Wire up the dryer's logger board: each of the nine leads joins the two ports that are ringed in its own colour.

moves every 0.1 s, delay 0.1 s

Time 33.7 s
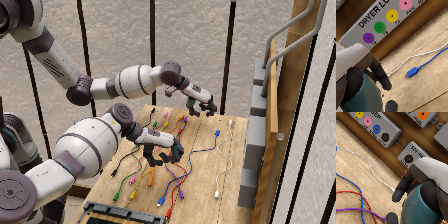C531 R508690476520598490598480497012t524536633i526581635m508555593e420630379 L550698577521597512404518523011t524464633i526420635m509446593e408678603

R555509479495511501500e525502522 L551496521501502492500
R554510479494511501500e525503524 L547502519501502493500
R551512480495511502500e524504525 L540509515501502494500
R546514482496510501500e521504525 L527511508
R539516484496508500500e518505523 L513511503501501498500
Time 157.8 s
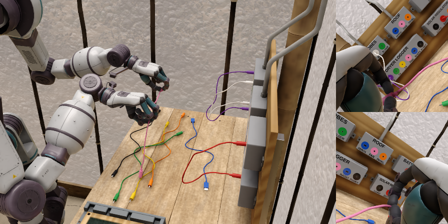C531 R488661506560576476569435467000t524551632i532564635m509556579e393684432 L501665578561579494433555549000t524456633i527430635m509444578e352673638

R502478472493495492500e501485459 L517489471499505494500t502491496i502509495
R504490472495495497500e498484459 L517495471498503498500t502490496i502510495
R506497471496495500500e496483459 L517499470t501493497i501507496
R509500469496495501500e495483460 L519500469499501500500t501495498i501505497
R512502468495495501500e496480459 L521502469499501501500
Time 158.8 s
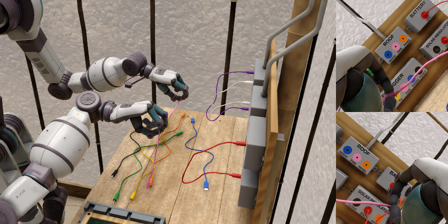C531 R500657475568569474570429493000t524551632i532564635m509556579e390664392 L522663546562577487438559551000t524456633i527430635m509444578e380683615

R512501484 L513499484t501494497i501506497
Lt501493497i501507496
Lt501495498i501505497
hold
L500500500
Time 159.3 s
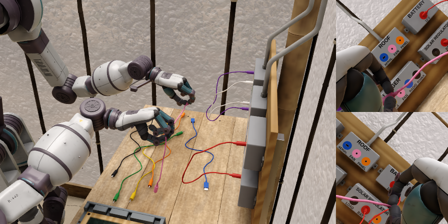C531 R503657472569568475570429496000t524551632i532564635m509556579e390660387 L525663543563577486438559551000t524456633i527430635m509444578e384684611

L501501499500501500500
R500502499
R500502499
R500501500
hold
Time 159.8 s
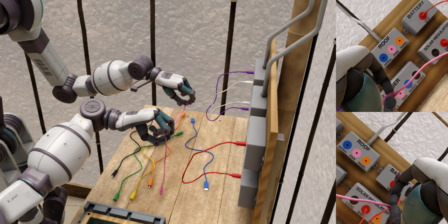C531 R503658471569569475570429496000t524551632i532564635m509556579e389660387 L525663542563577486439559552000t524456633i527430635m509444578e384683612

hold
hold
hold
hold
hold
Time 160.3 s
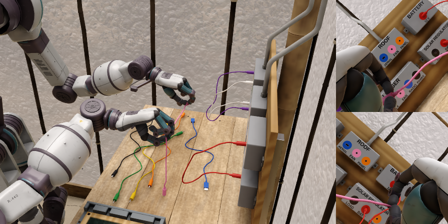C531 R503657471569569475570429496000t524551632i532564635m509556579e389660387 L525663542562577486439559552000t524456633i527430635m509444578e384683612

hold
hold
hold
hold
hold
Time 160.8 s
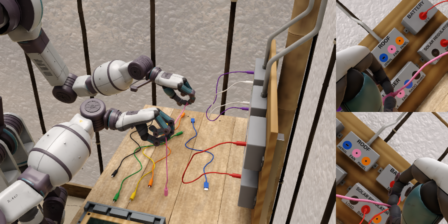C531 R503657471569569475570429496000t524551632i532564635m509556579e389660387 L525663542562577486439559552000t524456633i527430635m509444578e384683612

hold
hold
hold
hold
hold
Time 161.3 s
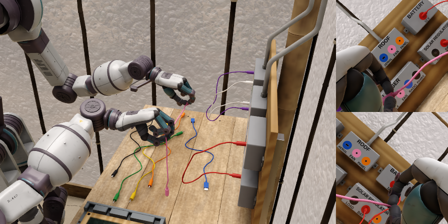C531 R503657471569569475570429496000t524551632i532564635m509556579e389660387 L525663542562577486439559552000t524456633i527430635m509444578e384683612

hold
R498505490502501503500 L500502490
R496511480503502506500 L501505481501501501500
R495516477504502507500 L504507478502502503500i501506497
R497519482504502508500e493491488 L507507483503502504500
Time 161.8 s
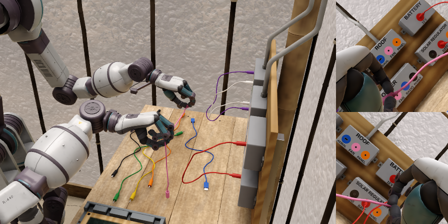C531 R502661466564573477574433492000t524551632i532564635m509556579e386658383 L526665537561578486438558553000t524456633i527430635m509444578e386684609

R499521491504502509500e499496496 L509508490502501505500
R502522498504503510500e504501503 L511511496502500506500
R503526505505503512500 L515512502502500508500
R504528509505503514500 L518512506502500509500
R505531513505502515500 L520515509502500511500t501494497
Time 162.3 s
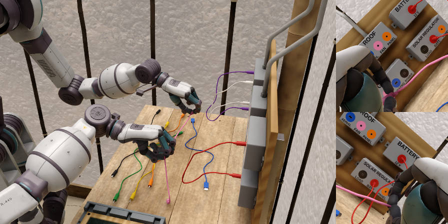C531 R502674465548586481584449483000t524551632i532564635m509556579e388659386 L532670535552585489433548556000t524456633i527430635m509444578e396682607

R507531516505502515500 L521517510503500511500t501495498
R509530520506503516500e521513526 L522517510502499510500
R509531524506503518500e524514529 L522518510502498509500t501493497i501507497
R511533528507503518500e526514534 L522520509501496509500t501494497i501506497
R512533531507503518500 L523520509501494509500t501493497i501507496
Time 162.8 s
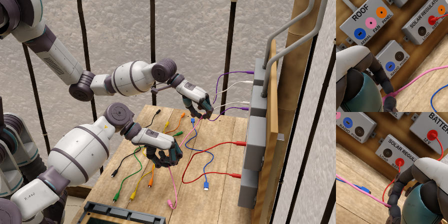C531 R505691476521597488594477475000t524551632i532564635m509556579e398666399 L542680540536593493424534556000t524456633i527430635m509444578e408677606

R512530531506503514500 L520520508502493508500t501492497i502508496
R511527529505503510500 L517521508502494508500t501491496i502509495
R508525525503503505500 L511523507503495508500t502490495i502510494
R508521521501503502500 L508522507503495509500t502489495i502512494
R507519518500503500500 L506523506504496509500
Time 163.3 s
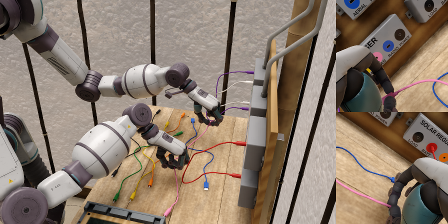C531 R509705489504600495595494469000t524551632i532564635m509556579e405672416 L549691544522598500415520549000t524456633i527430635m509444578e416675601

R506518516500503499500e505506518 L505524505504496509500t502489495
R505515513500503499500e504505514 L504522504504497507500
R504512510500503500500e503504512 L502521503503497505500
R502508506500503500500e501503509 L500518502502498502500t502490495i501510494
R501506504 L498516502501498501500t501494497i500506496
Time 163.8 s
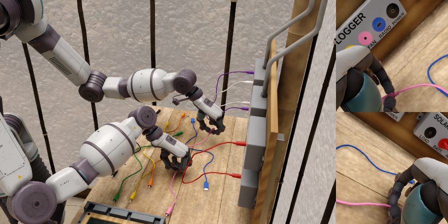C531 R512712496504600494593494464000t524551632i532564635m509556579e407675423 L551702546511599506411507545000t524456633i528430636m509444578e419674598

R500505502500502499500 L495516502500498500500t501496498i500505497
R500504501 L494516502500498500500i501505497
R500503501500501500500 L492515503
R501502501500501500500 L490512503500499500500
R501502501 L488511504
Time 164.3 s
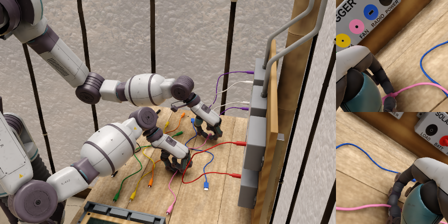C531 R512713496505600494592494462000t524551632i532564635m509556579e407675425 L547710547511599506410507542000t523457633i527430635m509444578e415676598

R500501500500501500500 L488510503500499500500
L492506503
R500500500
L499501500
hold
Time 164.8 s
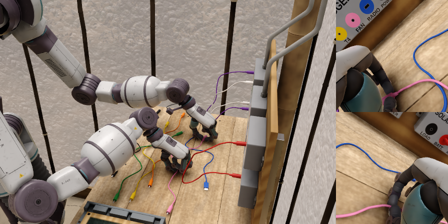C531 R512714496505600494592494461000t524551632i532564635m509556579e407676425 L544712548511599506409507541000t523457633i527430635m509444578e411678599

hold
Lt502493498i501506497
Lt502492497i501507496
R500499501 Lt502491496i502508495
Lt502490496i502510495
R500499501 Lt502489495i502511494
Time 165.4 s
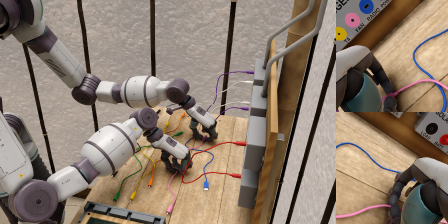C531 R512714496505600494592494461000t524551632i532564635m509556579e407676426 L544712548510599506409507541000t524456632i527430635m509444578e411678599

hold
hold
hold
Rt501509495i498491494 Lt501494498i501506497
Rt501501498i497498497m500499505 Lt500499500i500501500
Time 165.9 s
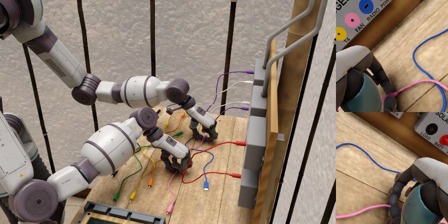C531 R512714497505600494592494461000t524551632i531564635m509556579e407676426 L544712548510599506409507541000t524456632i527430635m509444578e411678599

Rt500490502i497511500m500500507 Lt500501500i500499500
Rt501485503i498516501m500498509
R500500500t502485502i498517501m500500508 Lt500501500i500499500
Rt500492500i498509501m500500507 Li500499500
Rt500498499i499502500 Lt500505500i499495500
